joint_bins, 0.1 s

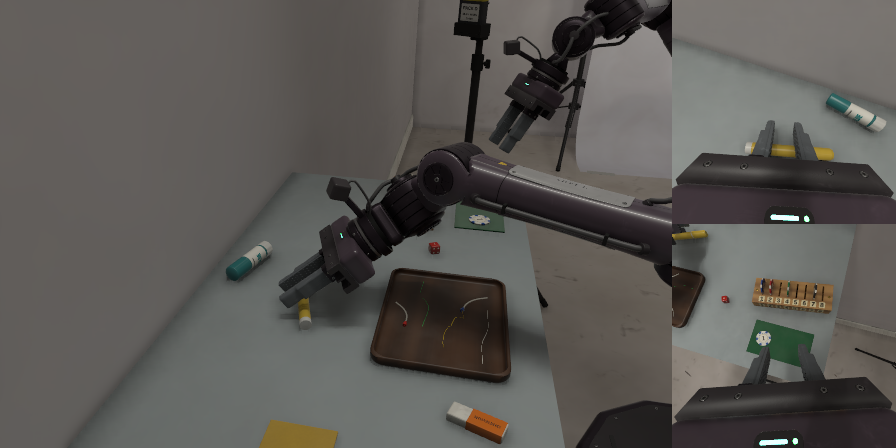R joints 149 36 -116 112 -64 23 -31, 508 -99 138, 47 17 -87, 35 -94 0, 40. L joints 99 36 -96 62 -52 -30 -54, 796 317 31, 77 27 -58, 33 -94 0, 26. Torso joints 454. Camera 591 947 462, 19 -87 -44, -98 -22 0

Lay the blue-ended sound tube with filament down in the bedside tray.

128 128 128 128 128 128 128 93 127 129 127 128 130 128 128 61 128
